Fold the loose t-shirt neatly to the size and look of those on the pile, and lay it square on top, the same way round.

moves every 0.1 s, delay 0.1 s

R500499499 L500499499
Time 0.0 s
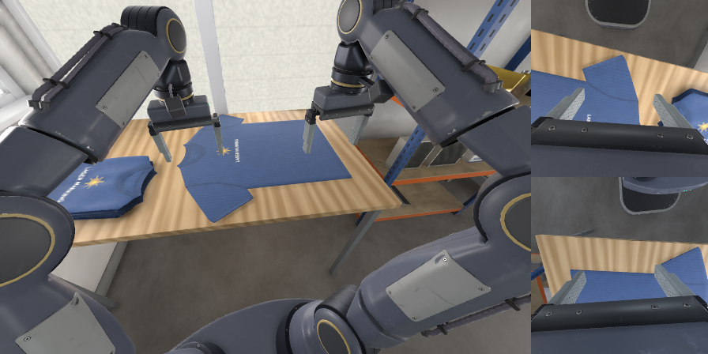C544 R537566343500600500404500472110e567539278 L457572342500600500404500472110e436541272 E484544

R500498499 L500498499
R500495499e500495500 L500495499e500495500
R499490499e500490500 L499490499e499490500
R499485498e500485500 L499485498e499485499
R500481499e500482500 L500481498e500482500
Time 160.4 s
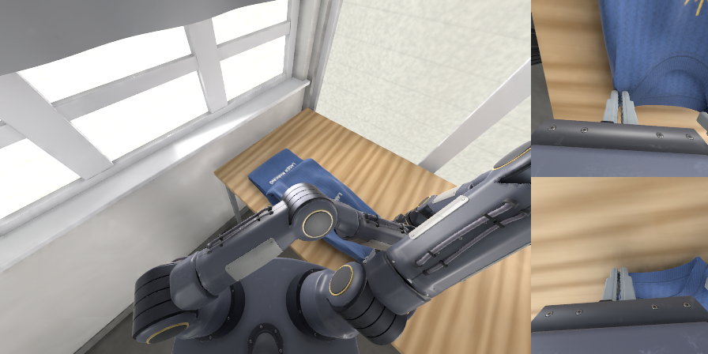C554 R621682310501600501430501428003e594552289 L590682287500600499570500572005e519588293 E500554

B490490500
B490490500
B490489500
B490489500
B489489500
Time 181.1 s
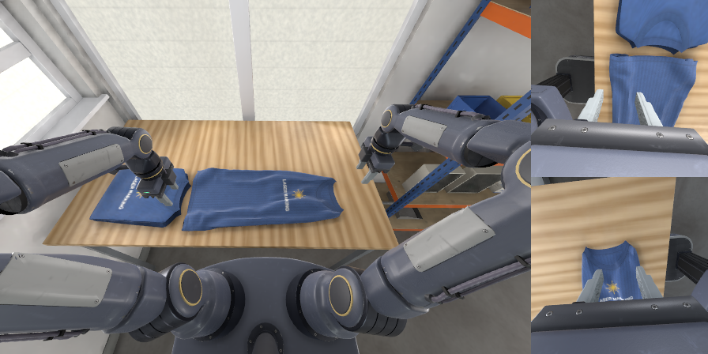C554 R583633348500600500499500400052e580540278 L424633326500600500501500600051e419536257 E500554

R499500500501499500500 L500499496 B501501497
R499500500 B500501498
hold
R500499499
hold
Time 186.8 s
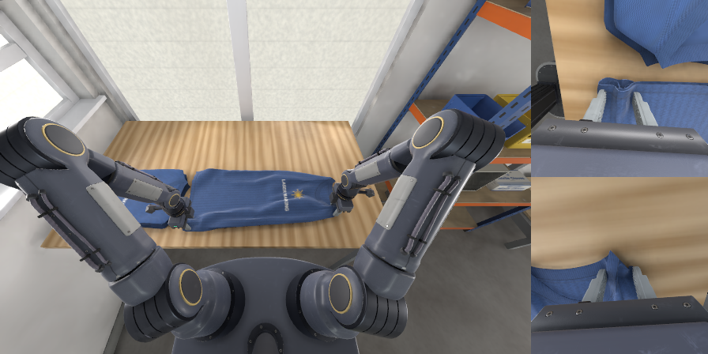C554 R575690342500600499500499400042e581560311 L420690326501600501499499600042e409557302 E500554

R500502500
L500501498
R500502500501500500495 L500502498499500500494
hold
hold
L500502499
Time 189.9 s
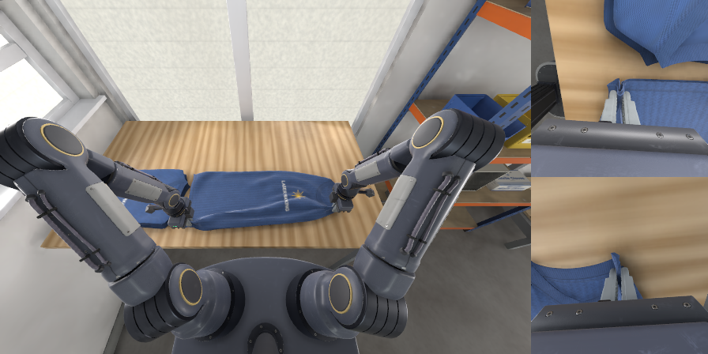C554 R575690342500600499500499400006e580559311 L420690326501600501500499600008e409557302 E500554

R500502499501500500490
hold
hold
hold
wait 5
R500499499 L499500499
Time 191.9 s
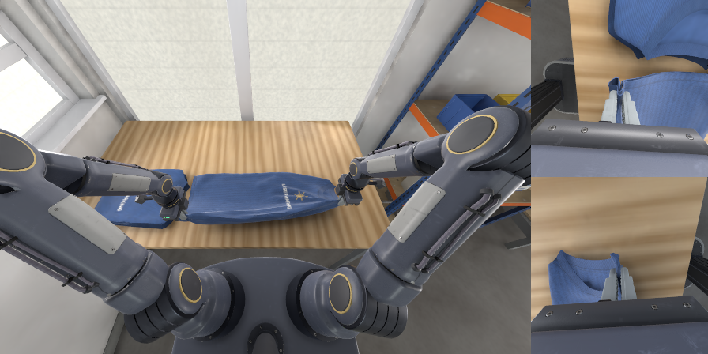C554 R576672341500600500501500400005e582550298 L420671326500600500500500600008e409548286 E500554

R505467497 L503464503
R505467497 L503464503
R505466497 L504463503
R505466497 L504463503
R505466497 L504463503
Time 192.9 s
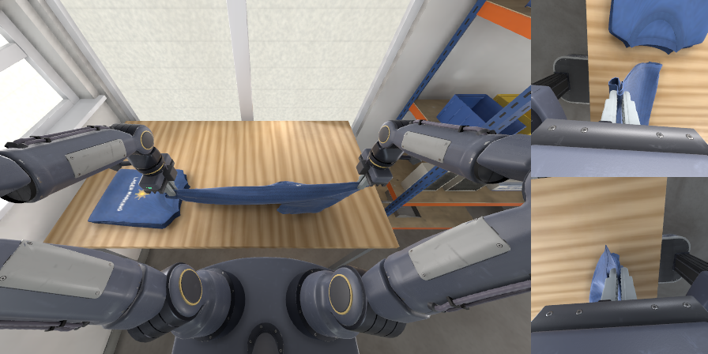C554 R581636339500600500501500400005e580538272 L423632331500600500500500600008e418537262 E500554

R504467498 L502464502
R504466497 L503464502
R503466497 L503464502
R503466497 L503465502
R503467498 L502465502
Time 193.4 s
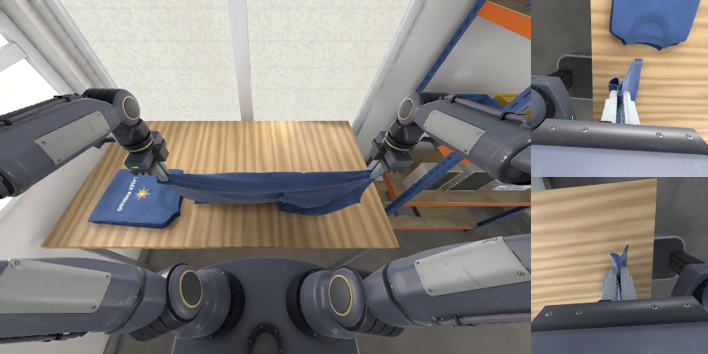C554 R583618338500600500501500400005e579537264 L425613332501600500500500600008e420536256 E500554

R503467497 L502464502
R503467497 L502465502
R503466497 L502465502
R503467497 L502465501
R503467497 L503465501
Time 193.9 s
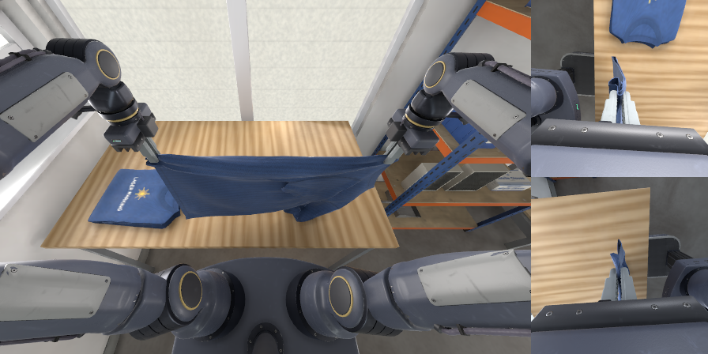C554 R584600337500600500501500400005e579536259 L426594334501600500500500600008e420536256 E500554

R503469498 L502467501
R503470498 L502468502
R502474497 L502472501
R502476498 L501475501
R502479498 L501478500
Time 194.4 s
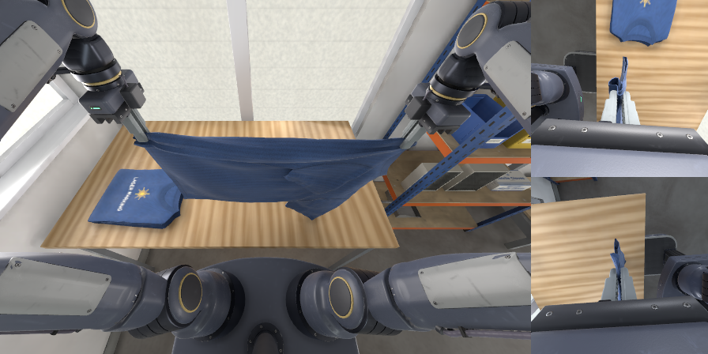C554 R586585336500600500501500400005e579536259 L428577335501600500500500600008e419536259 E500554

R501483498 L501483500
R501487498 L501486499
R501490498 L500489499
R501493498 L500492499
R500496499 L500496499
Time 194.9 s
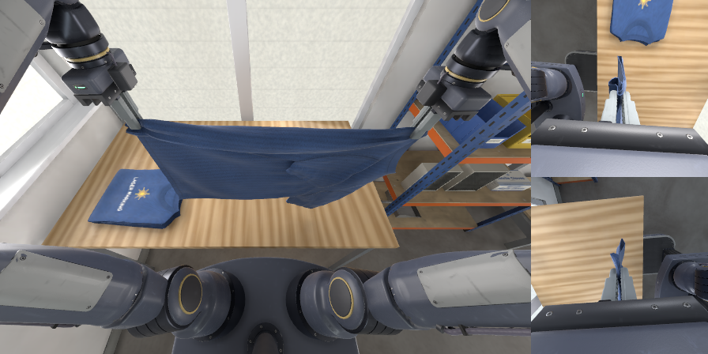C554 R586577336500600500501500400005e579536260 L428570335501600500500500600008e419537262 E500554

hold
hold
hold
hold
hold
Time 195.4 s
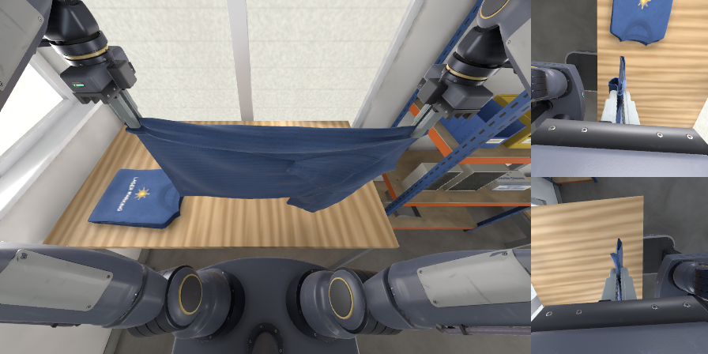C554 R586577336500600500501500400005e579536260 L428569335501600500500500600008e419537262 E500554

hold
hold
hold
hold
hold
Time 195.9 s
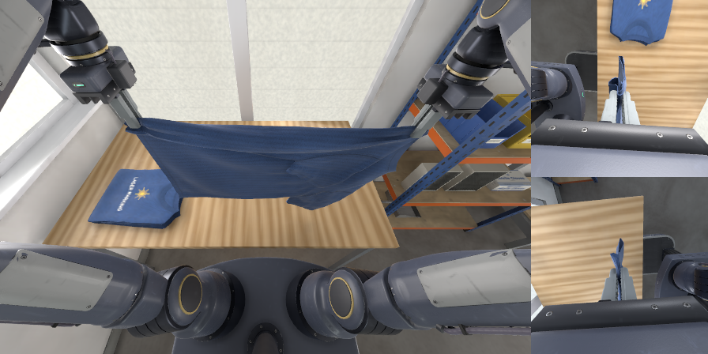C554 R586577336500600500501500400005e579536260 L428569335501600500500500600008e419537262 E500554

hold
R500501499500501500500 L499501499500499501500
R500503500 L499503500
R500506502 L500506501
R500508503 L500509503
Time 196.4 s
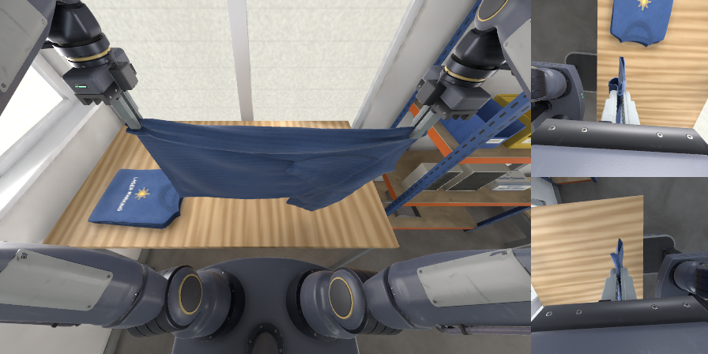C554 R586578337500600500500500400005e579536260 L428570336500600500499500600008e419537262 E500554

R500510504 L500511505
R500512505 L500513506
R500515508 L500516509
R500517511 L500518511
R500521514 L499520515
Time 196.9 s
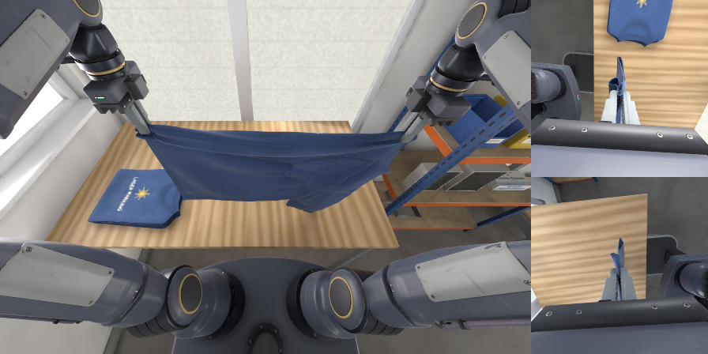C554 R586585341500600500500500400005e579536263 L428578340500600499499501600008e419537264 E500554

R500522517 L499521517
R500521520 L499522519501500500500
R500521521 L500522521
R500522523 L500522523
R501523525 L499522525
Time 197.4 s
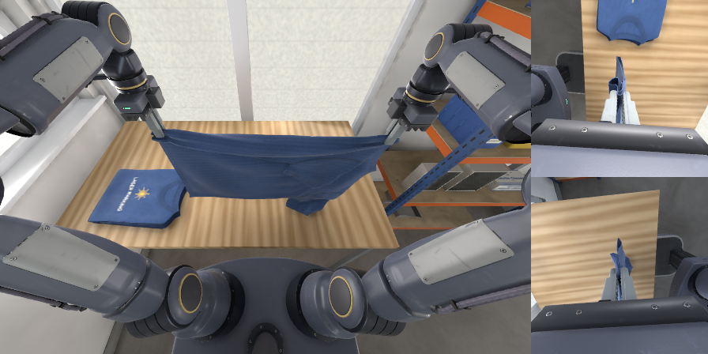C554 R586597351500600499500499400005e579538272 L428590351500600500499500600008e418539272 E500554

R501523526 L499522526
R500522525 L499522525
R500522524 L500522524
R500523524 L500523524
R500522523 L500522523
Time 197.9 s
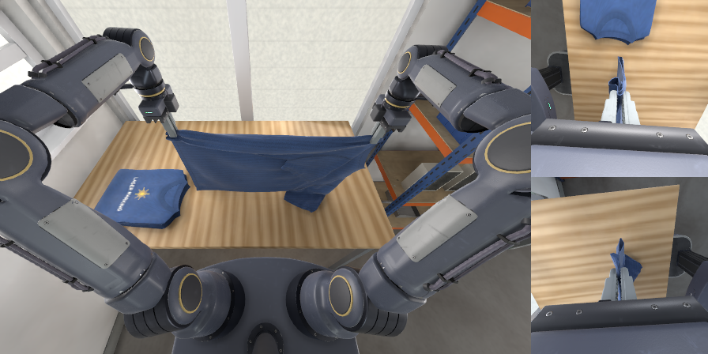C554 R586610365500600500500500400005e580543286 L428603365500600500499500600008e417543286 E500554

R500522522 L499522522
R500523522 L499522522
R500522522 L499522522
R501521522 L500522522e498517524
R501522522 L500523522
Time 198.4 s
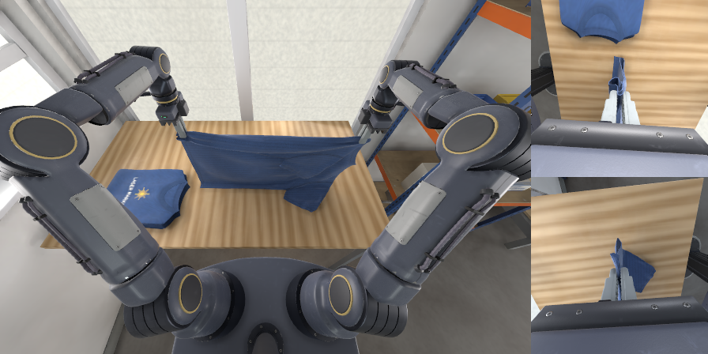C554 R586623378500600500500500400005e580550299 L428615377500600500499500600008e417550298 E500554

R500522521 L499522521
R500522521 L499522521
R500521520 L500521520
R500520519 L500520519
R500518517 L499517517
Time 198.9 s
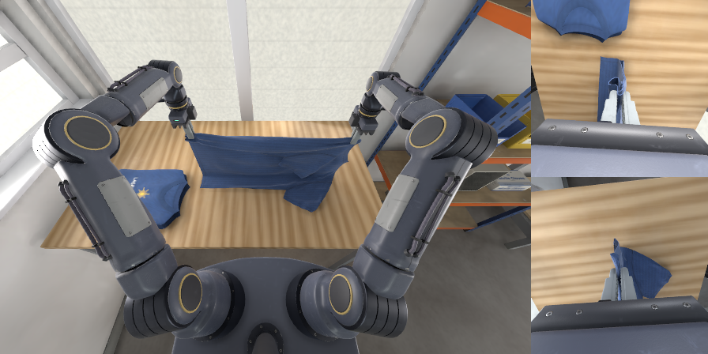C555 R586635390500600500500500400005e579560312 L428627389500600500499500600008e417560310 E500554

R500515515 L499515515
R500512511 L500512511
R500510509 L500510509
R500507506 L500507506
R500504504 L499505504
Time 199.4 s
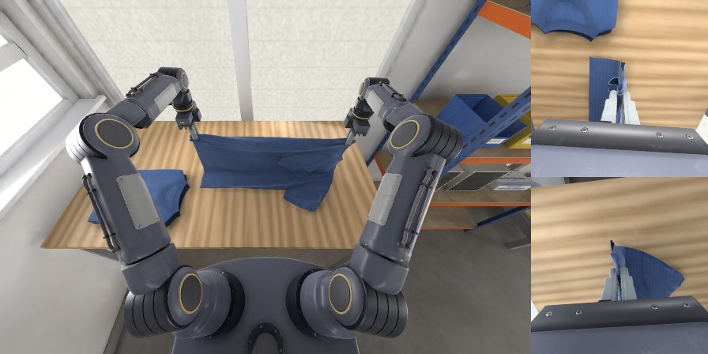C555 R586643397500600500500500400005e578568320 L428635397500600500499500600008e419567318 E500554

R500501501
hold
R500499499
L500499499
hold
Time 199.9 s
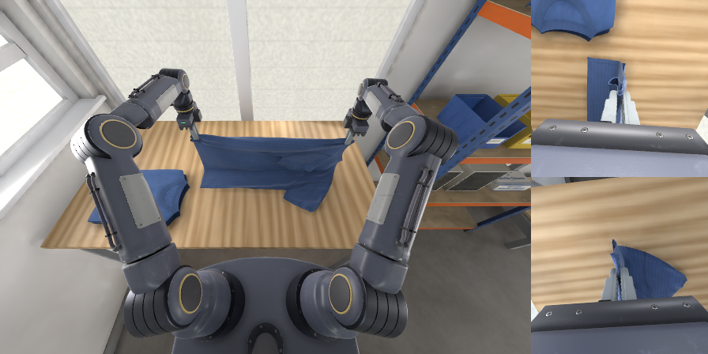C555 R586644398500600500500500400005e578570321 L427636397500600500499500600008e420569319 E500554

L500499499
hold
hold
R500501496 L500500497500501500500
R500503494 L500503494501501500500
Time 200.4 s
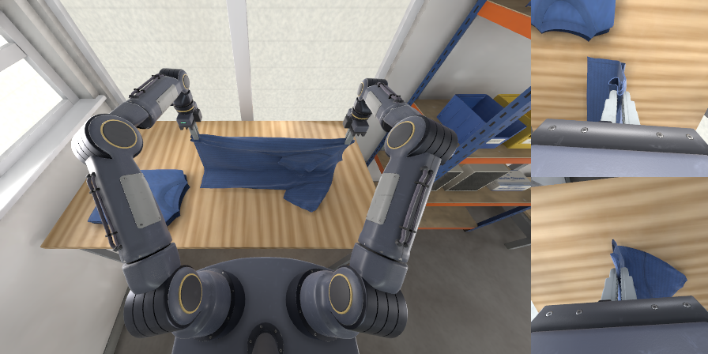C555 R586644398500600500500500400005e578570321 L427636397500600500499500600008e420569319 E500554

R501505491501500500500 L500505490
R501507489 L499507488501500500500
R500509485502500500500 L500510485502500500500
R500512482502500500500 L500513482
R500514480502500500500 L500514479502500500500
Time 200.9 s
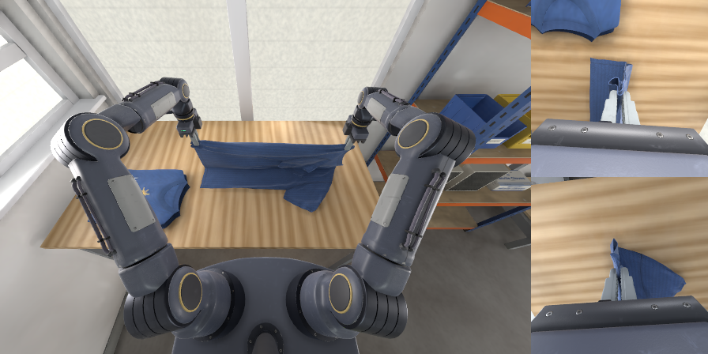C555 R586648392500600502500502400005e579566317 L428641392500600502500498600008e417565315 E500554

R500516478503500500500 L500516477503500500500
R500517477503500500500 L500518476503500500500
R500516477503500500500 L499518476502500500500
R500517478502500500500 L500519477502500500500
R500517478502500500500 L500519477503500500500
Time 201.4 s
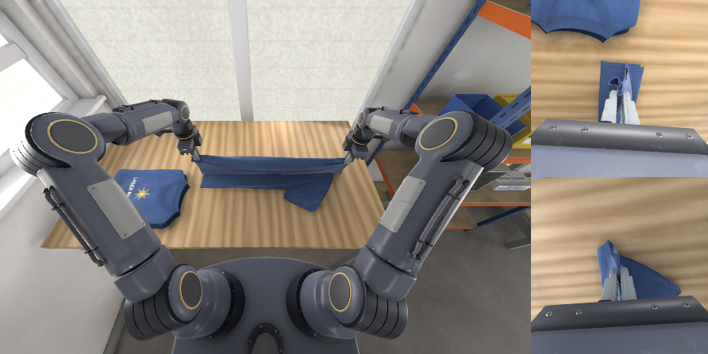C555 R586657381500600507500507400005e583560310 L428650380500600507500493600008e413559307 E500554

R499517478503500500500 L500519476503501500500
R500517478503500500500 L500519476503501500500
R500517479503500500500 L500520477503500500500
R500518479503500500500 L500521477503500500500
R500518479503500500500 L500522477503500500500
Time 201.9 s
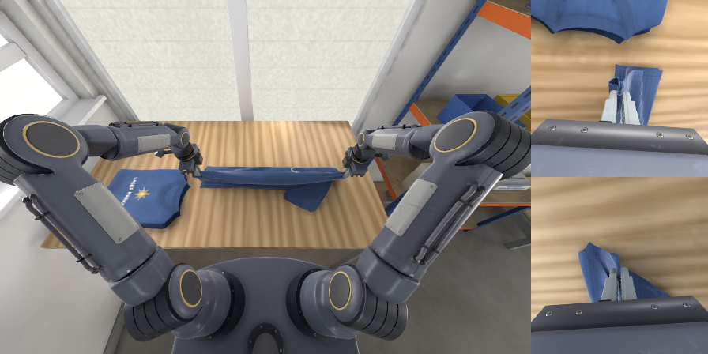C554 R586667370500599512500512401005e585556305 L428661368500599512500488599008e410556301 E500554

R500518479504500500500 L500522477504500500500
R500517479504500500500 L500522477504500500500
R499517479504500500500 L500522477503500500500
R499517480503500499500 L501522478503500500500
R499517481502500500500 L501521479503500500500
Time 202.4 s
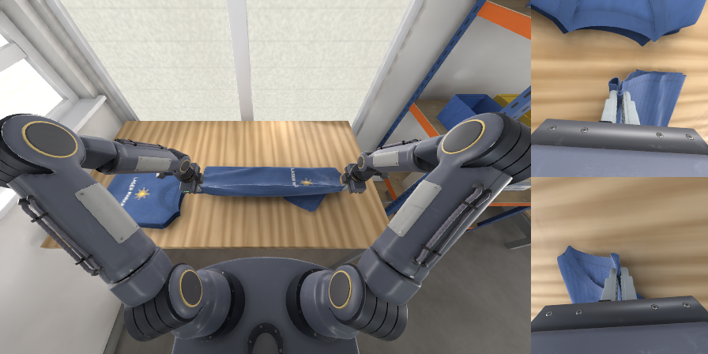C554 R586677359500598518500518402005e586556303 L428674356500598518500482598008e410555300 E500554

R500515482502500500500 L500520479
R500513483 L499518481501500500500
R499511484 L500515483
R499509486 L500512485
R500507489 L500508488
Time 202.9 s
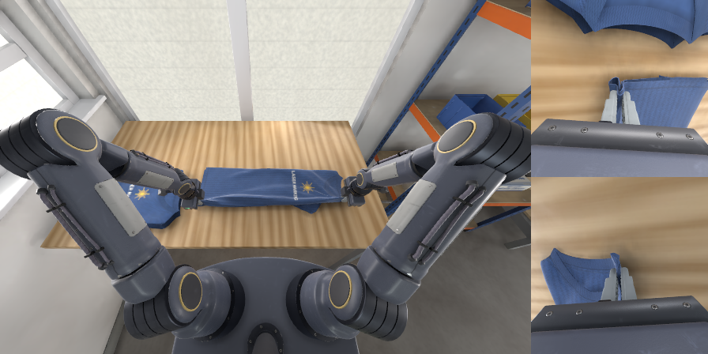C554 R585685351500598521500521402005e586557304 L428684347500598521500479598008e415555304 E500554

R500505492 L500506491
R500504494 L500504493e506501505
R500502496 L499503495e504501504
Le503501502
L500500499
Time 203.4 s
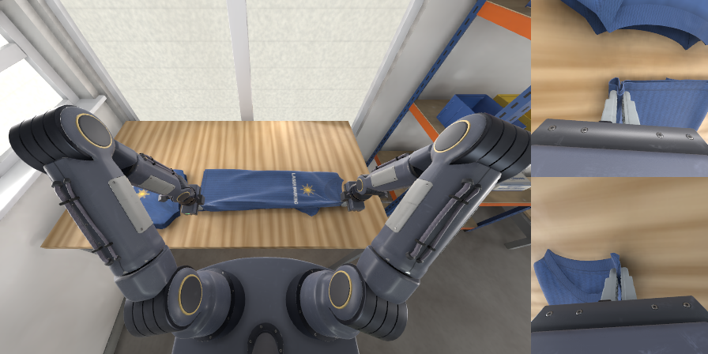C554 R585687348500598520500520402005e586558305 L428687343500598521500479598008e419555307 E500554

R500499499
hold
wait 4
R500497501501500500500 L500497502
R500494504 L500493505501500501500
R500491507501500500500 L499489508
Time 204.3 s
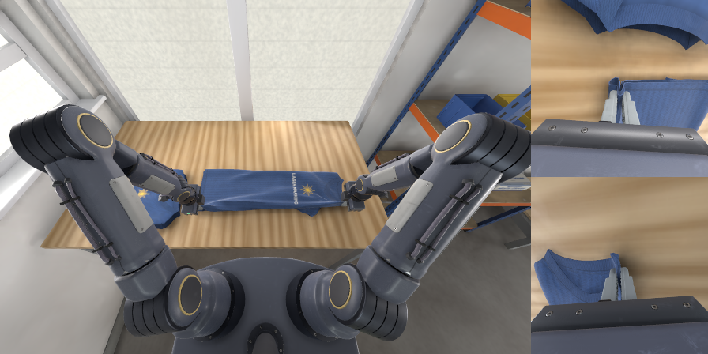C554 R585687348500598521500521402005e586557305 L428686343500598521500479598008e419555307 E500554

R500488510502500500500 L500486510502500500500
R500485512 L499483514
R500481515502501500500 L499479517502500500500
R501478518502501500500 L499475521502500500500
R501475520503500500500 L500471524503500500500
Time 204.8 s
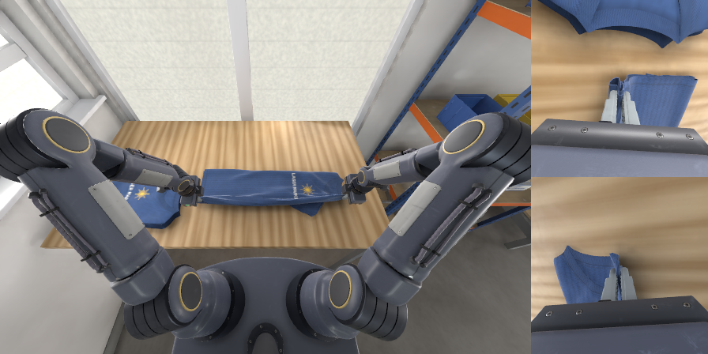C554 R585680354500597523500523403005e586555302 L428679350499597523500477597008e414553301 E500554

R501472523503500500500 L500468526503500500500
R501470525503500500500 L500466527504500500500
R500467526504500500500 L499463529504500500500
R501467525504500500500e494493494 L499463529504500500500
R501465526505500500500e494494495 L499462529504500500500
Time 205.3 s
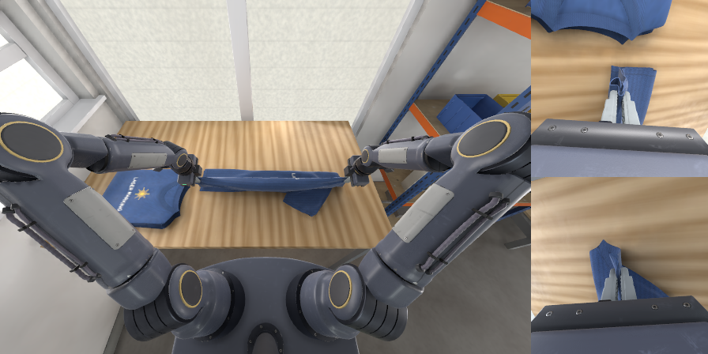C554 R586665367500596528500528404005e586551297 L428661365499596528500472596008e411550294 E500554

R500466525505500500500 L499462527504500500500
R500466524505500500500 L500462526505500500500
R501465524505500499500 L500462525505500500500
R501465523505500499500 L499462525505500500500
R500466522505500500500 L499463523505500500500
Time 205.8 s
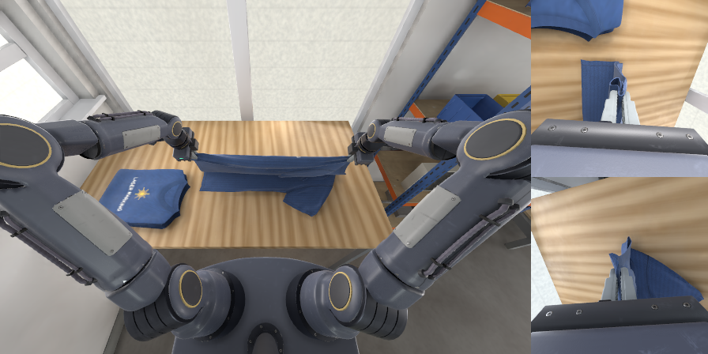C554 R586647380500593536500536407005e584548294 L428641380500594535500465594008e412549292 E500554

R500464521505500500500 L499463521506500500500
R501463520505500500500 L499462521506500500500
R501462520506500500500 L499461520506500501500
R501462519507500500500 L500461519506500501500
R501463518507500500500 L499463518507500500500
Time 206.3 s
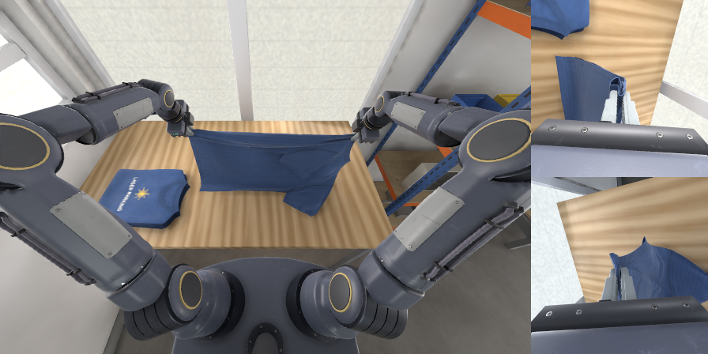C554 R586628392500590544500544410005e583547293 L427621392500590544500456590008e413548291 E500554

R500462518507500500500 L499463518507500500500
R500463518506500500500 L499463518507499500500
R500465519506500500500 L500464518507499500500
R500468518506500500500 L500468518507500500500
R501469518507500500500 L499469518506500500500
